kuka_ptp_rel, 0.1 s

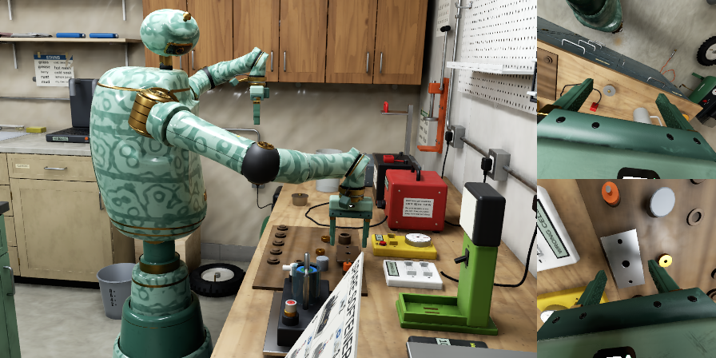R joints 74 33 -80 72 106 -102 -11, 547 -236 57, -1 0 -100, -99 16 1, 73. L joints 135 79 -107 130 157 -129 98, 309 341 310, 0 0 -100, 0 100 0, 110. Torso joints 413. Base. Camera 276 -1489 542, 4 97 -24, 100 -4 1

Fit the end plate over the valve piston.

R: PTP_REL {A1 0.03, A2 -0.12, A3 -0.07, A4 -0.17, A5 0.15, A6 -0.20, A7 -0.10}
